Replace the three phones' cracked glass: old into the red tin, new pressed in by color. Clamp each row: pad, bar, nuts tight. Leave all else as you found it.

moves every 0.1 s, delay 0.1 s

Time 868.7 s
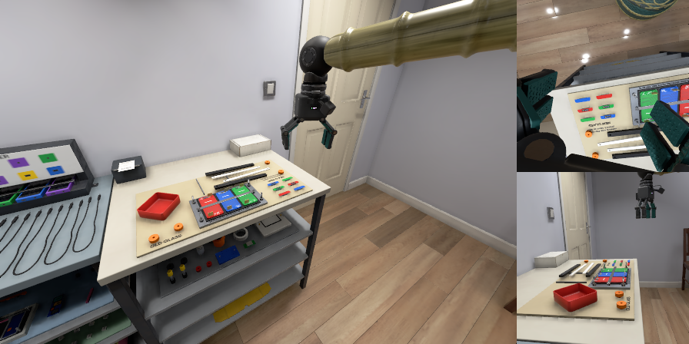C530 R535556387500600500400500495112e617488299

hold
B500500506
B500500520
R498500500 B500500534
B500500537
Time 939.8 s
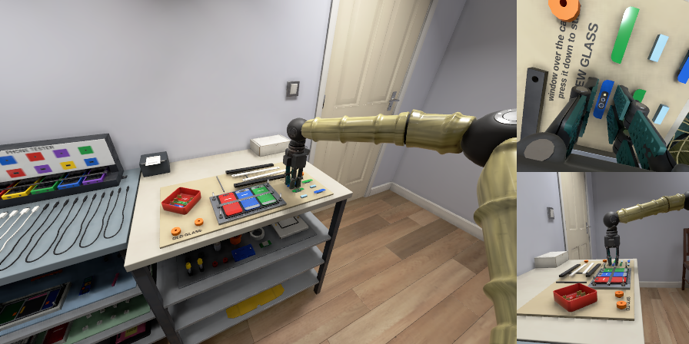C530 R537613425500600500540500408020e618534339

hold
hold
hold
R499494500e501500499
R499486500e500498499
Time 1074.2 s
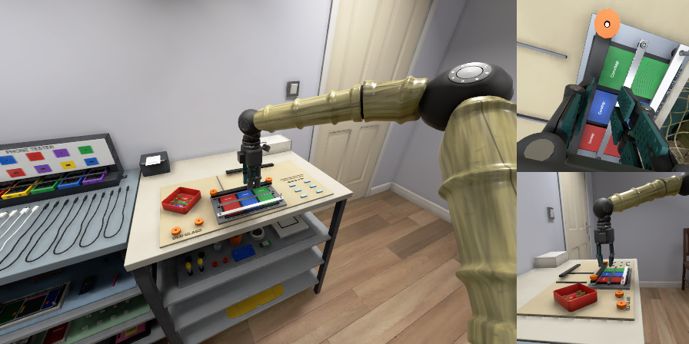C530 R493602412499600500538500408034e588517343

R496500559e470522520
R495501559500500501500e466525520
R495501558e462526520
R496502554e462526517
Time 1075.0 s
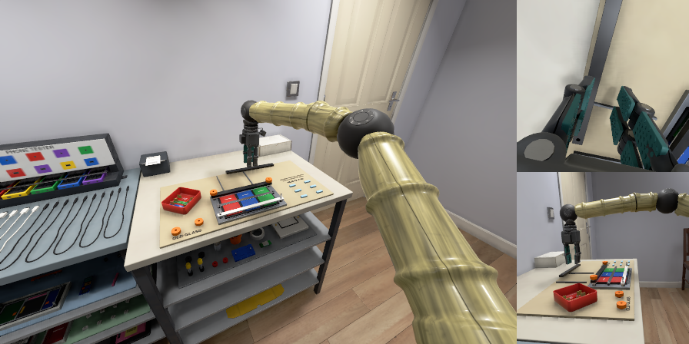C530 R490603458497600498538500408034e559539359

R499507509
R500504503501500500500
hold
hold
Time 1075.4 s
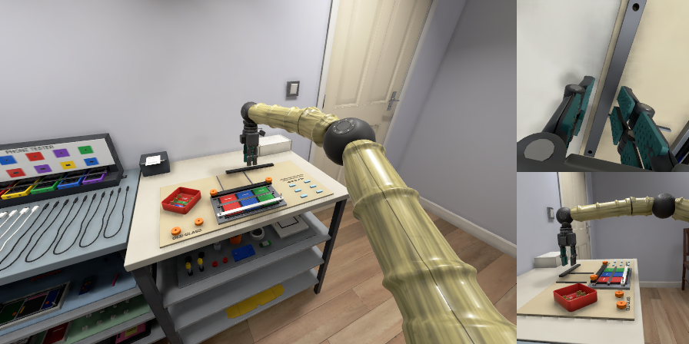C530 R490605463497600499538500408034e553544361

hold
hold
R500504498499500500500
R500509495498499500500
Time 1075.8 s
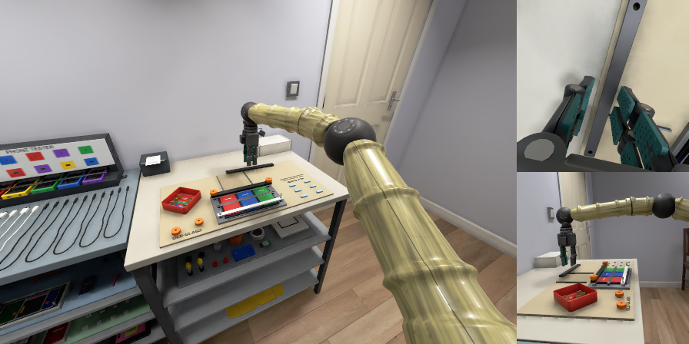C530 R490605463497600499538500408034e553543361

R500514494497498500500
R500516495497498501500
R499513497
R500508499
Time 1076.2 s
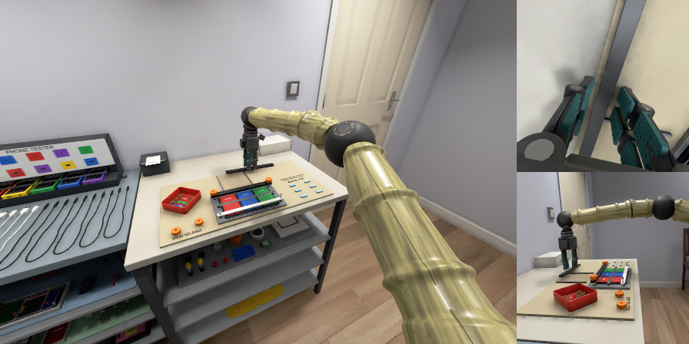C530 R490611461497600495540497408034e554546362

hold
R500501500
R500500500500500500482
hold
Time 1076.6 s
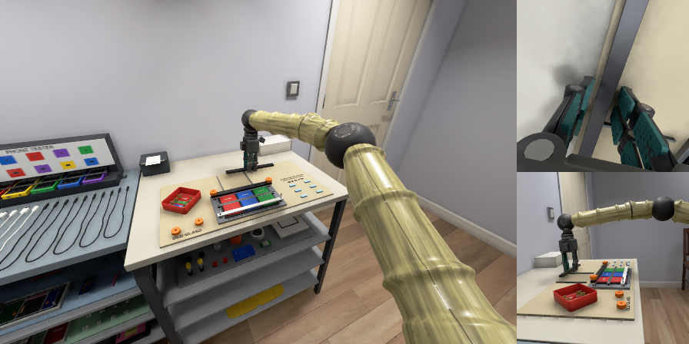C530 R490613461496600495540497408034e555547362

hold
hold
hold
R499500500500500500494
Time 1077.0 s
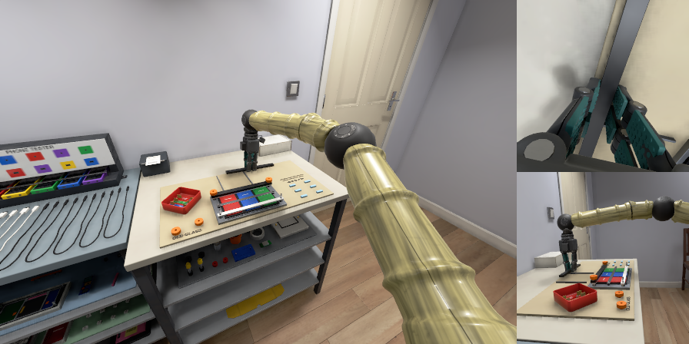C530 R490613461496600495540497408020e555547362

hold
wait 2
R500500499
hold
hold
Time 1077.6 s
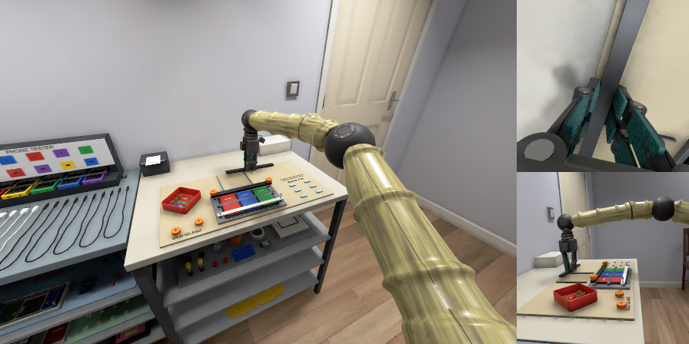C530 R490613461496600495540497408020e555547362

R500493500
R500485498
R500473490
R501465479e519473490
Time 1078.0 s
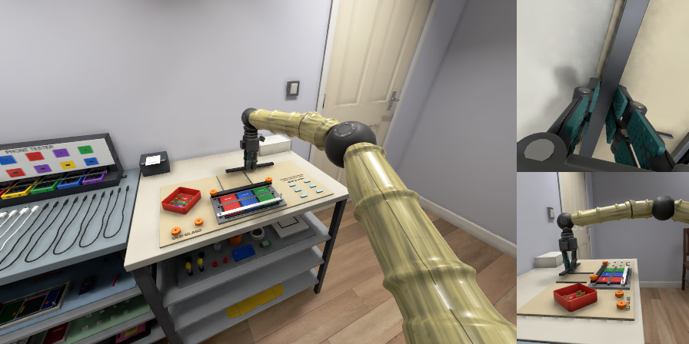C530 R490610460496600495540497409020e555545361

R503470462501501499500e535466486
R504481448e545464481
R504490440501500500500e545465479
R503495438500500500500e541470478
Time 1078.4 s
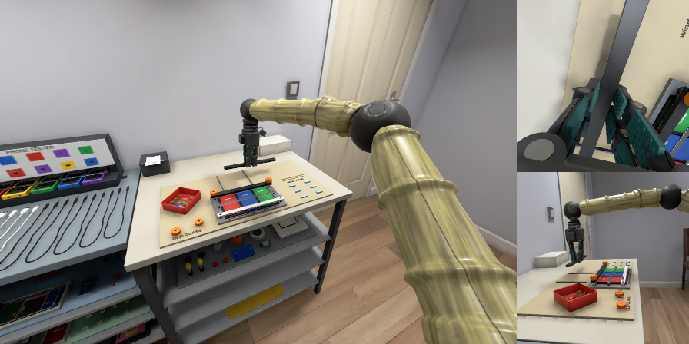C530 R491599446497600497539498408020e568531355

R503498438500500499500e536475479
R504499439e532478479
R504500439500501500500e529479479
R504500440500501500500e526480479
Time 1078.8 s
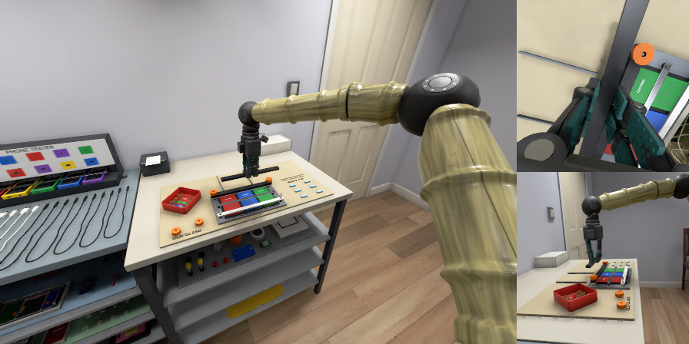C530 R492598419498600499539500408020e585519345

R503500444500500499500e522483481
R503501450500500499500
R502503459
R501505469
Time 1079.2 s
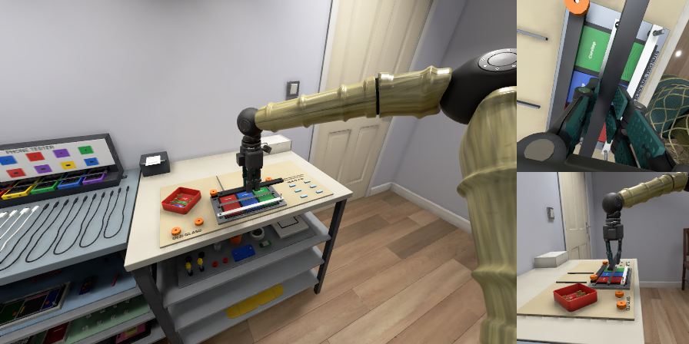C530 R493599395499600501539501408020e595510336

R501507481
R500506491
R500504497
hold
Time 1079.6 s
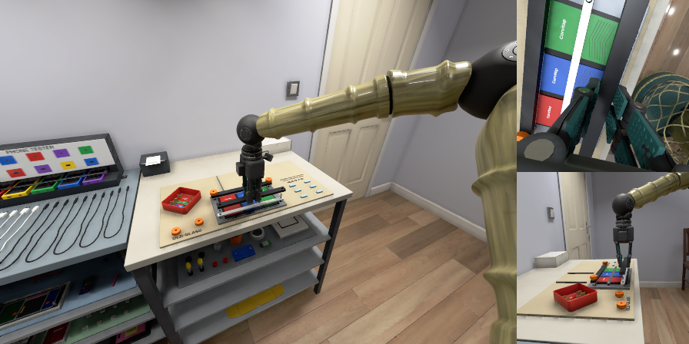C530 R494601385499600501539501408020e597508334

hold
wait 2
R499499500
R498500499499500500500e501504503
R498502499
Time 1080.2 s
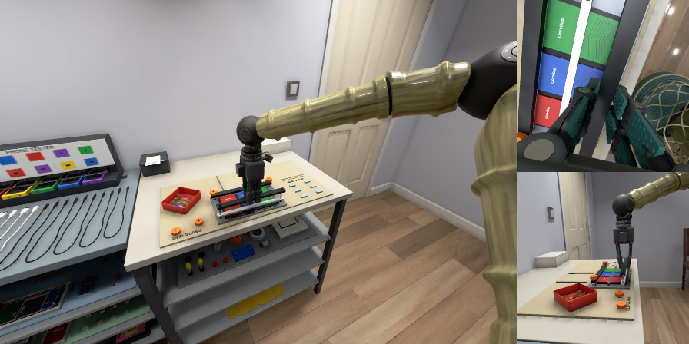C530 R494602385499600500539501408020e597508334

R499504500
R499504500
R499504499
R500505500
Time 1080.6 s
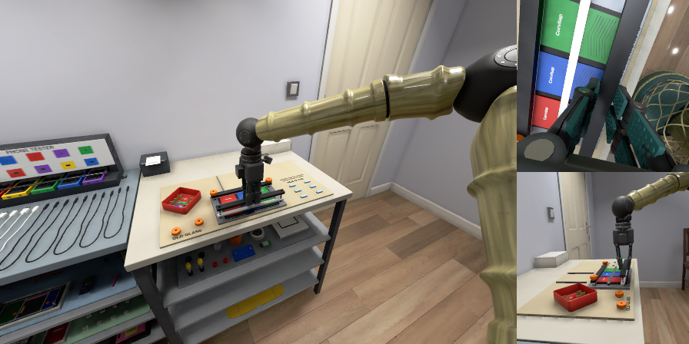C530 R493603385499600499539500408020e597510335

R500505500
R499505500
R500505500
R500504500
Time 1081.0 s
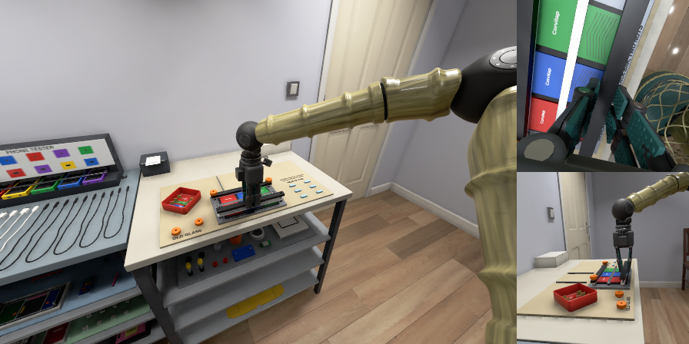C530 R493606385499600499538500408020e596511336

R500504500
R499504500
R499504500
R500503500
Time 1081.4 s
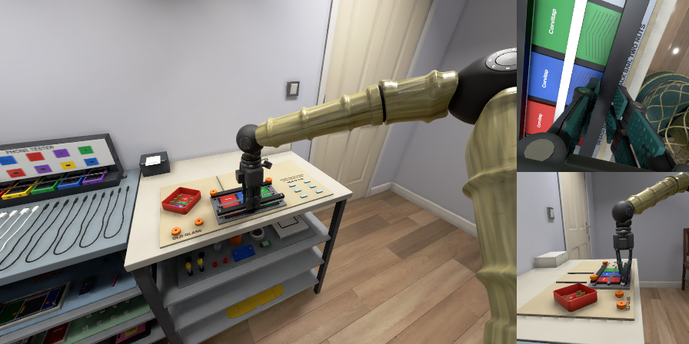C530 R493608385499600499538500408020e596511336

R500501500500500501500
hold
hold
hold
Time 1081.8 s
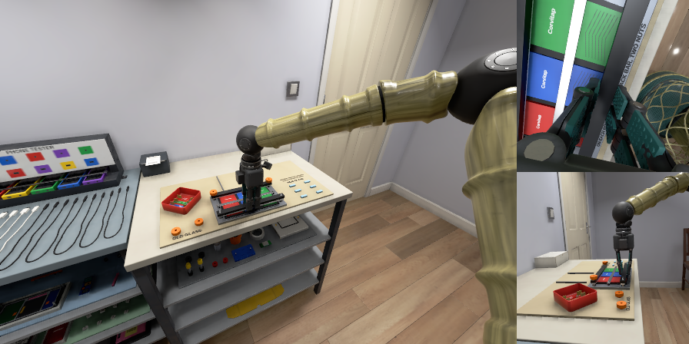C530 R493608385499600500538500408020e596511336

hold
hold
R500501499
hold
R500501498
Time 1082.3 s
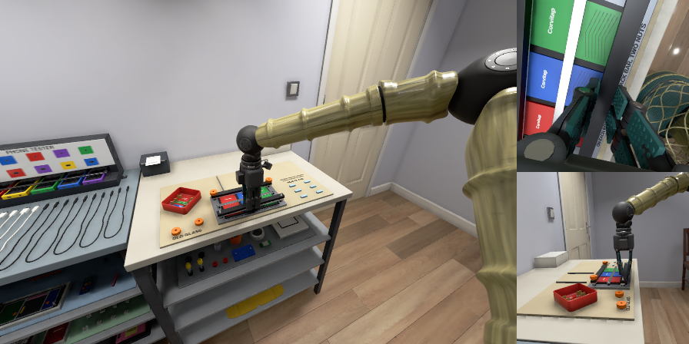C530 R493609385498600500538500408020e596511336

hold
R500500499
hold
R500500500
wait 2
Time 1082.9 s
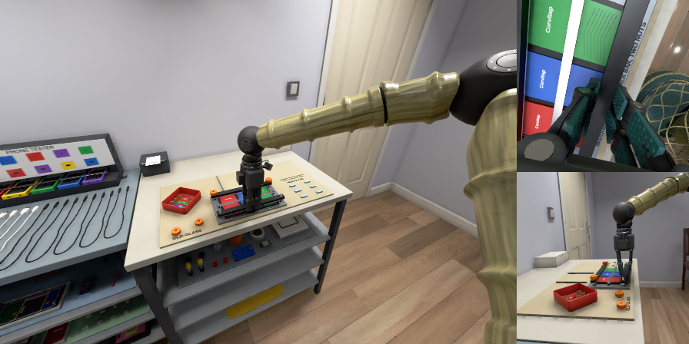C530 R493609385498600499538500408020e597512336

hold
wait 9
R500501500500500499510
R500501500500500499508
hold
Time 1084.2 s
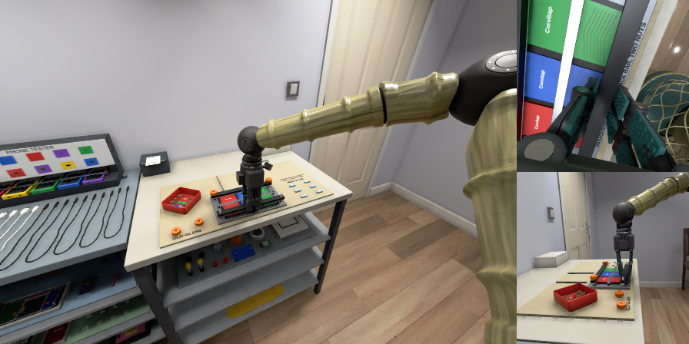C530 R493609385498600499538500408029e597512337

hold
hold
hold
R499493500
R498485499500499500500e501497497
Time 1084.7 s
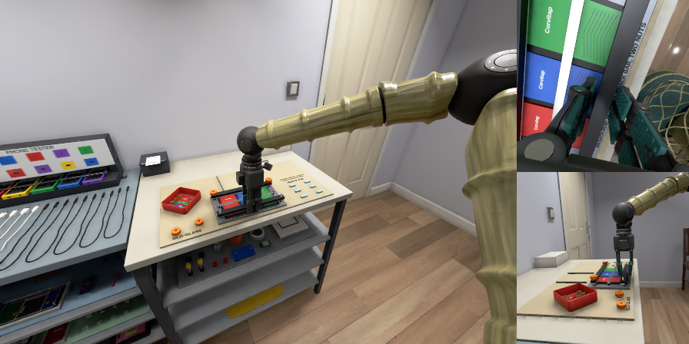C530 R493609385498600499538500408028e596512337

R488479494500492500500e497497499
R476479489500482500512e488497503
R460487483501471500500e475501510
R448496477501463500500e466506516
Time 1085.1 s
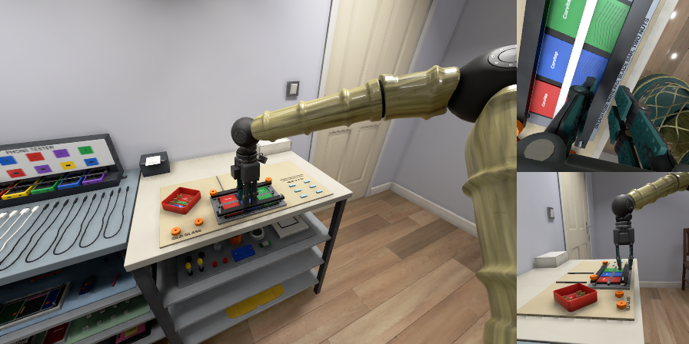C530 R488601383498600499550500414028e594510336

R443501474500459500500e460510519
R442501474500458500500e458511519
R442500474500458500500e456512518
R443500474500458500500e455513516
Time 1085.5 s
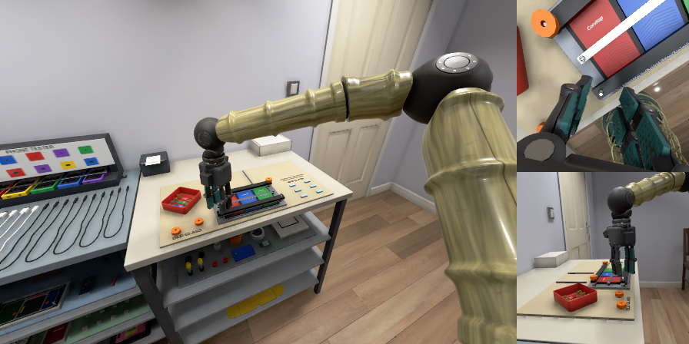C530 R464600372500600499590500457040e577513344

R447500476500461501500e457515514
R453501479500465501500e460514511
R464507484500474501500e468513509
R476513489500483500500e478512507
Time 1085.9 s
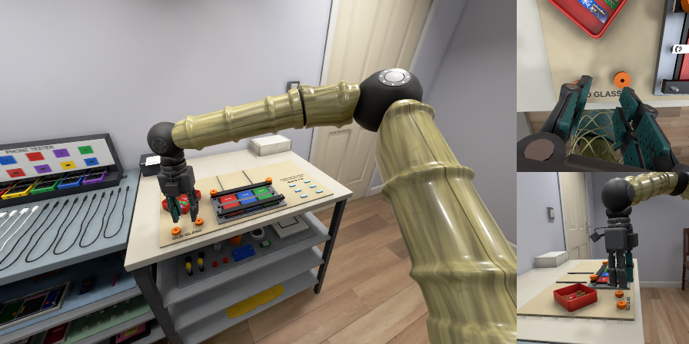C530 R441600362500600499599500515040e558519350

R489513495500491501500e489509505
R497510499e498506503
R500506500e500504502
hold
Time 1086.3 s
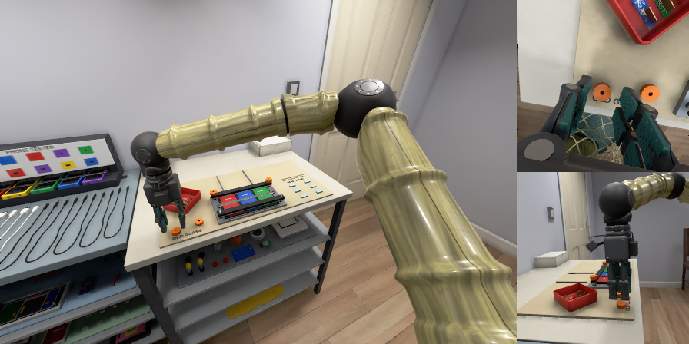C530 R435605359500600500595500531040e552523352

hold
hold
hold
R500506499
R500513499
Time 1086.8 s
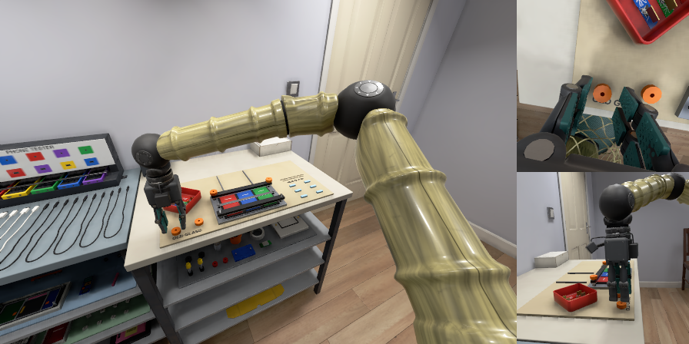C530 R435606359500600500595500531040e552523352

R500515500
R500511500
R500506499
hold
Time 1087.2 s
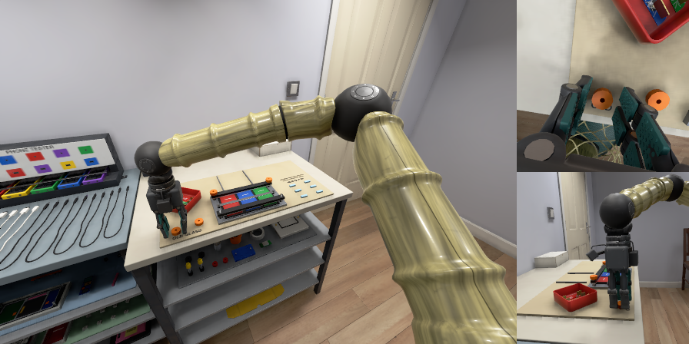C530 R435611359500600499595500531040e551525353

hold
R500500500500500500482
hold
hold
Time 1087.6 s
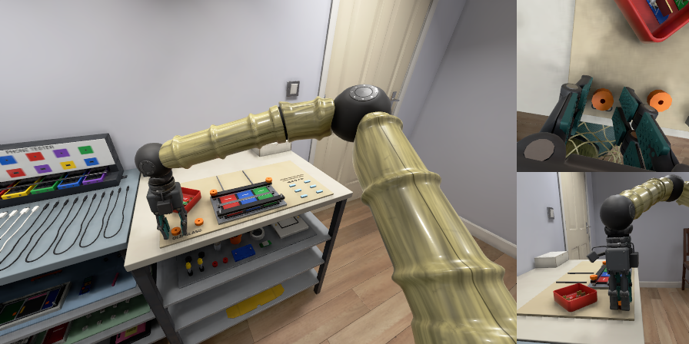C530 R435612359500600499595500531037e551525353

R500499500500500500496
hold
hold
hold
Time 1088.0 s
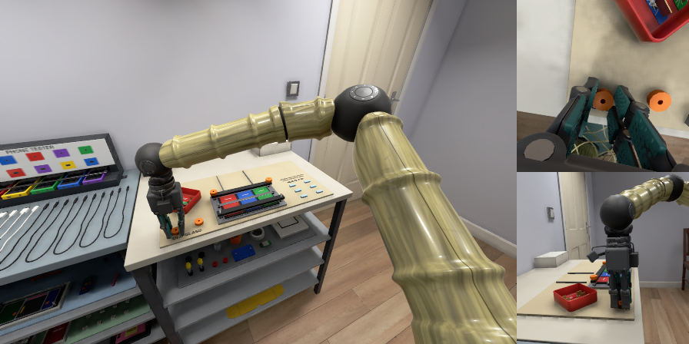C530 R435612359500600499595500531024e551525353

hold
R500494500
R501486501e502496498
R508476504501497500500e511494497
R519471509500492499500e522493496
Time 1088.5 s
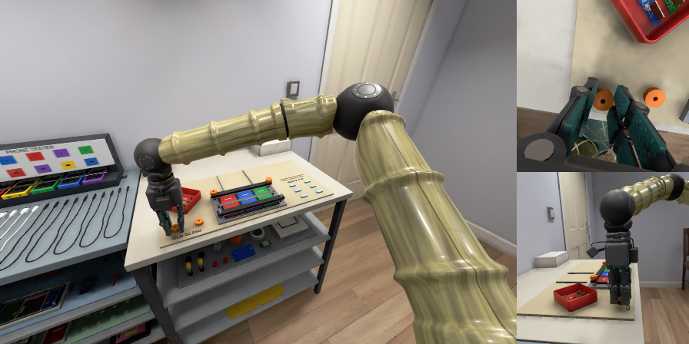C530 R435608359500600500595500531024e552524353

R534476516500486500500e536499498
R546487521500481500500e547507500
R549494523500480500500e547512501
R544497521500482499500e541512500
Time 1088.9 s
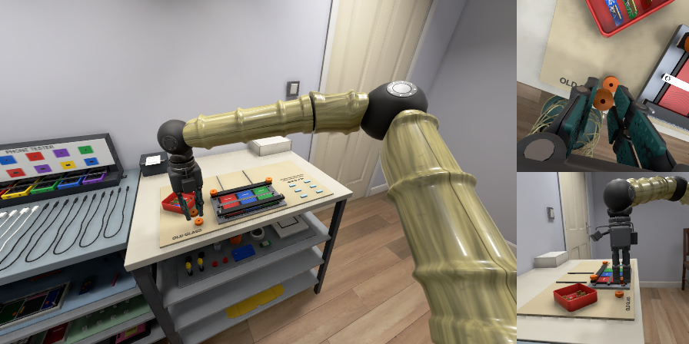C530 R451599367500600500585500552024e566524352

R535499517500486499500
R526501513500489499500
R517503508500492499500
R509503504500496500500
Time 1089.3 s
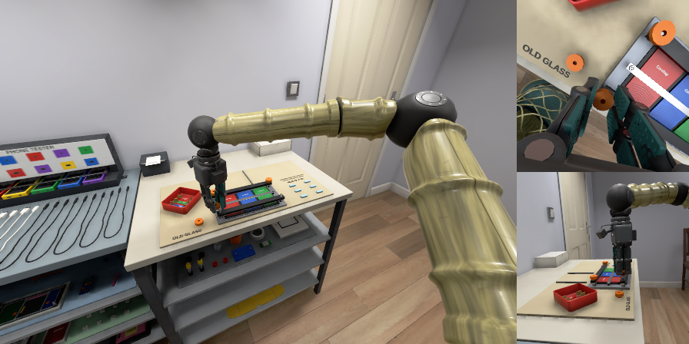C530 R465599373500600500573500568024e582528351

R503502502
hold
hold
hold
hold
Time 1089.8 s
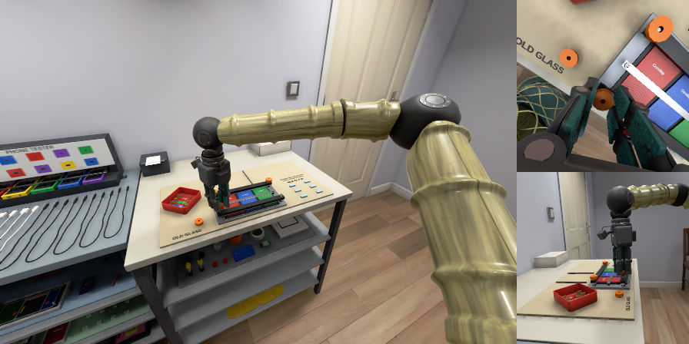C530 R467600374500600500572500570024e584529351

R500501499
R500502499
R500504500
R500505500
R500506500
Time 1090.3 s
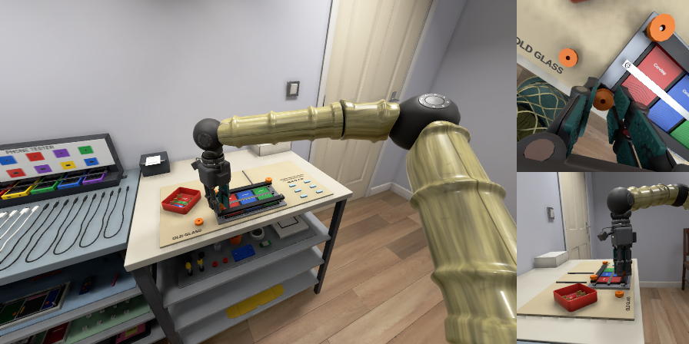C530 R467601374500600500572500570024e584529351

R500505500
hold
hold
R500500500500509499500e499499500
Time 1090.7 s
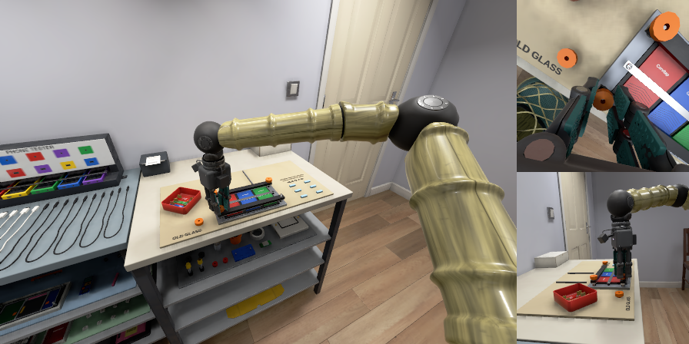C530 R467603374500600500572500570024e584530352

R500500500500520499500
R500500500500532500500e497488495
R500500500501539500500
R500500500501534499500e496487494
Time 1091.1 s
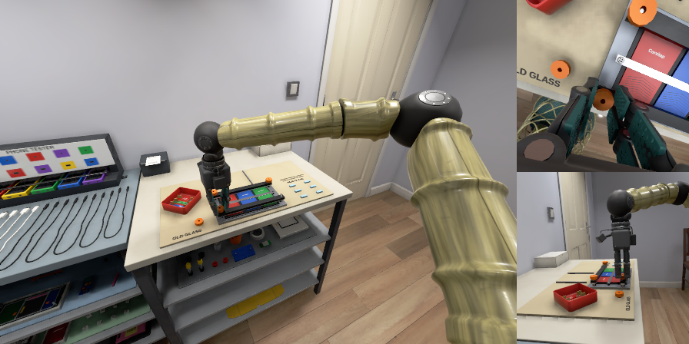C530 R467603374500600500592500540024e583528351

R500500500500525499510
R500500500500514500508
hold
hold
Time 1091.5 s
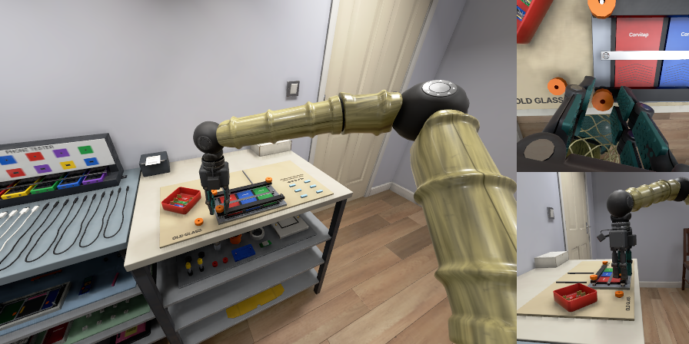C530 R467603374500600500600500509032e582523349

R500500499
R501503492
R502505485
R503504487
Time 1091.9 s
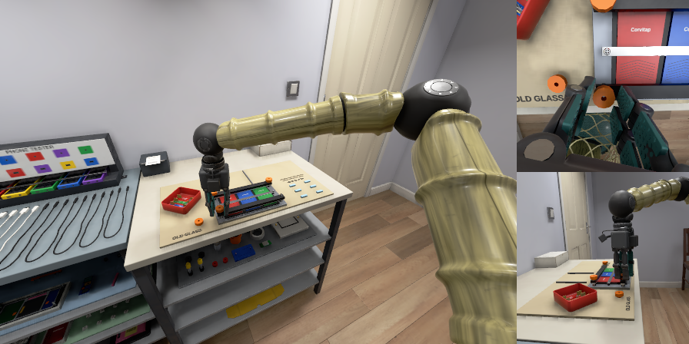C530 R467604372500600500600500509032e582523348

R503501494
R502500505
R500500515e498506504
R498500520e496507505
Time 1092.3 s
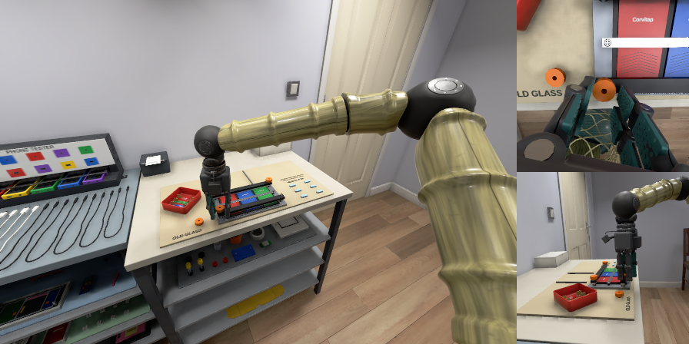C530 R468604371500600500600500509033e584522348

R499500522e495507505
R498500518
R498500514
R497500506
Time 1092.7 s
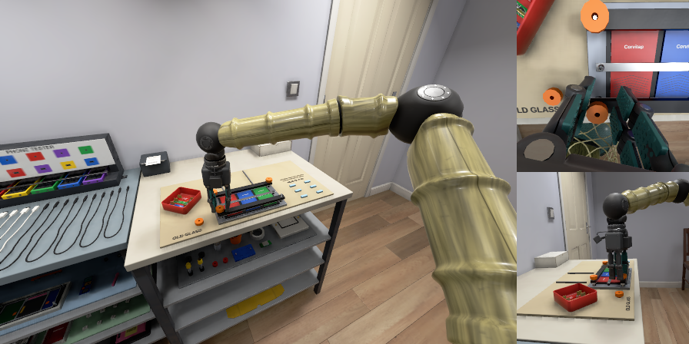C530 R467604379500600500600500509032e582525350

R494500497
R495499488
R499499482
R502500479
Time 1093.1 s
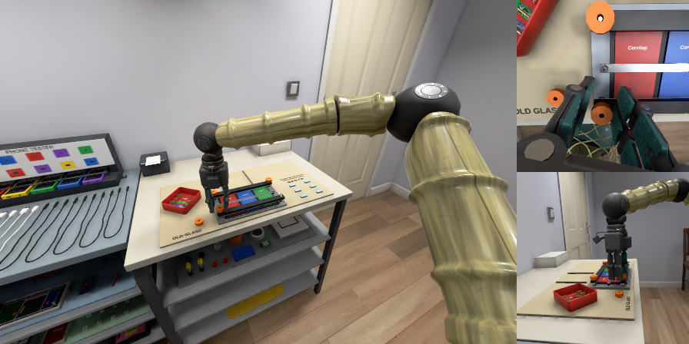C530 R466604377500600500600500509033e580524350

R501500479e505498498
R502500483
R502500486
R503499494
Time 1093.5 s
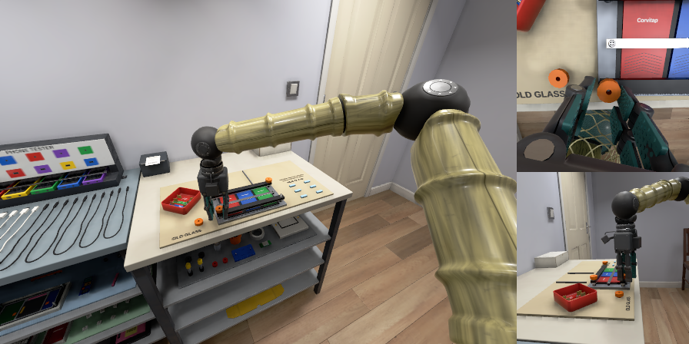C530 R467605369500600501600500509032e582523348

R505499502
R504500512
R500500517
R498500520
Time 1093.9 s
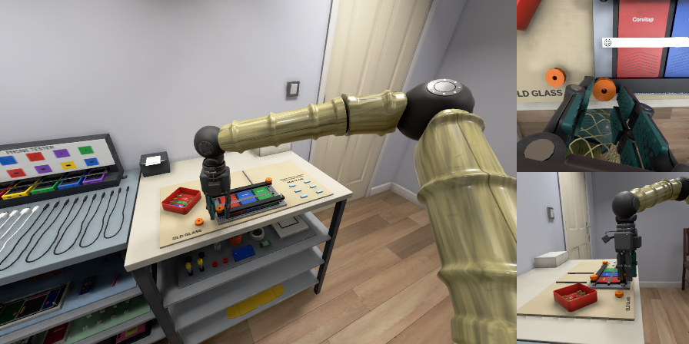C530 R468604371500600500600500509033e584523348

R499500521e496507504
R499500518e496507504
R498500514
R496500507
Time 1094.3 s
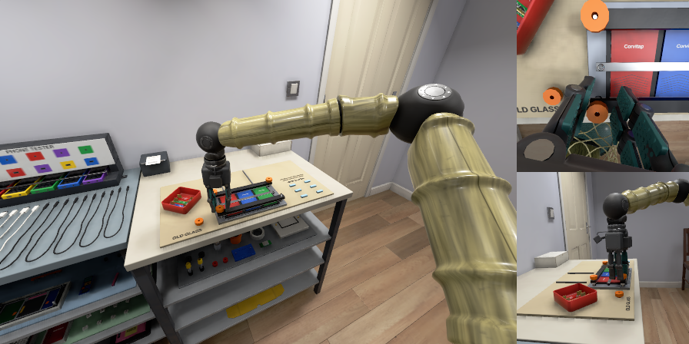C530 R467604379500600500600500509033e582525350

R494500497
R496500488
R500499482
R501499479e505497498
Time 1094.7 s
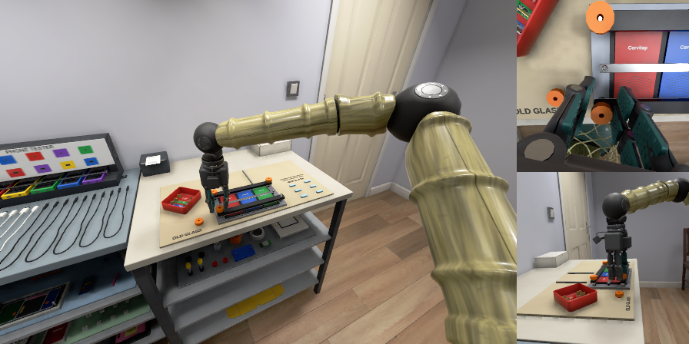C530 R466604377500600500600500509033e580524350

R501499479
R502500483
R502500486
R504500494
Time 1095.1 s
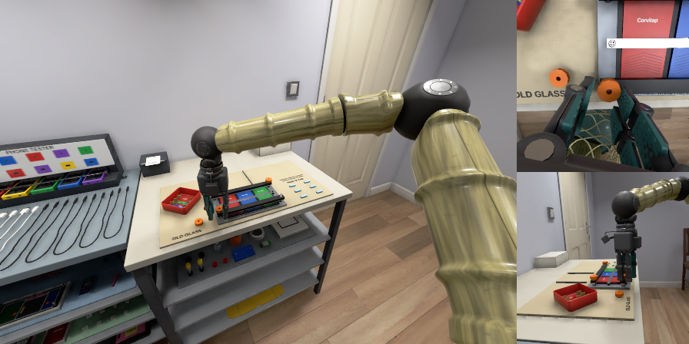C530 R467604369500600501600500509032e582523348

R506500502
R504500511
R499500518
R498500521e496507504
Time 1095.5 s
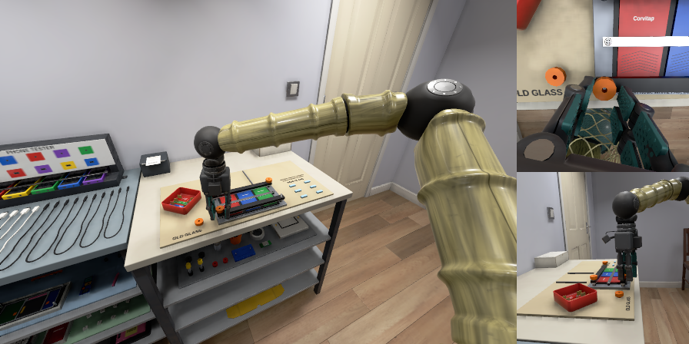C530 R468604371500600500600500510033e584523348

R499500521e495508505
R498500517
R498499514
R496499506
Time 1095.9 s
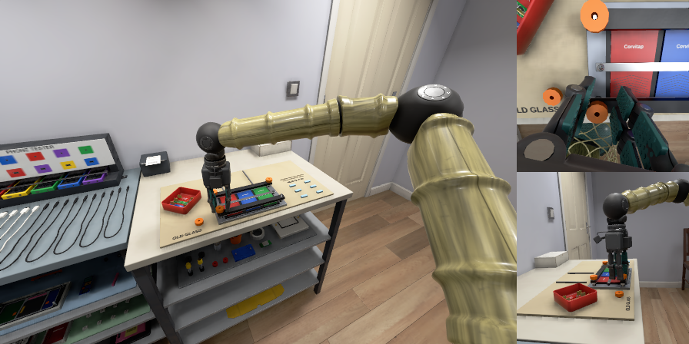C530 R467604379500600500600500509032e582525350

R494500497
R496500489
R500500483
R501500479
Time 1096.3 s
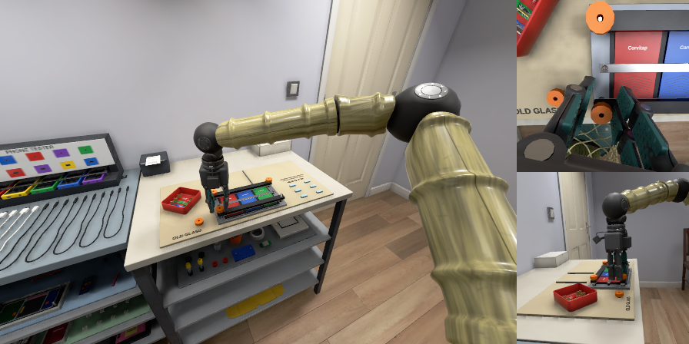C530 R466604377500600500600500509033e580524350

R501499479e504497497
R502499482e505499498
R502500486
R500500492
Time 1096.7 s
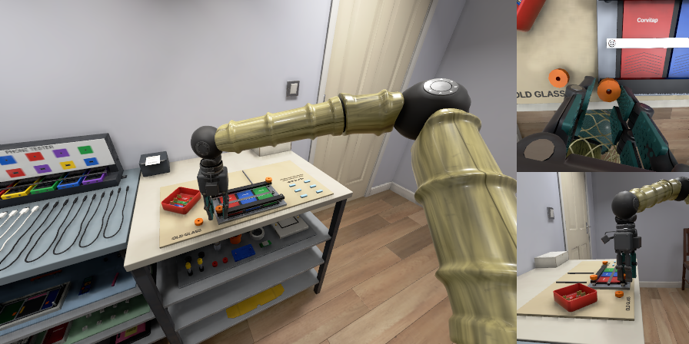C530 R467604369500600501600500509032e582522348

R500500497
hold
hold
hold
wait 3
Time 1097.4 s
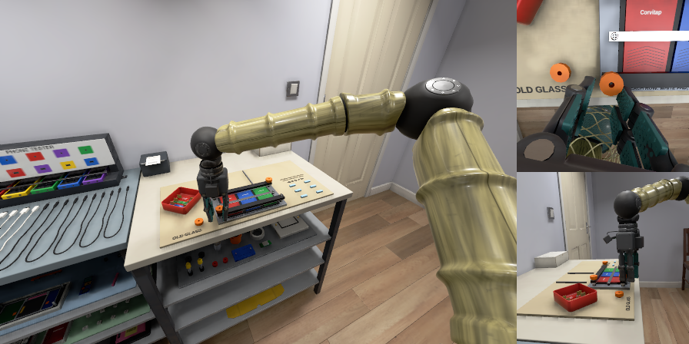C530 R467604368500600500600500509032e582522348

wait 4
R503500502
R505500505
R504499511
R500499517
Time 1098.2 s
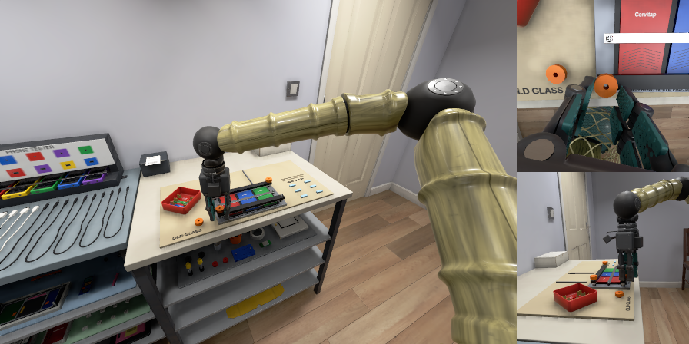C530 R468604369500600500600500509033e583522348

R498499521
R499499521e496507505
R498500518
R498500514
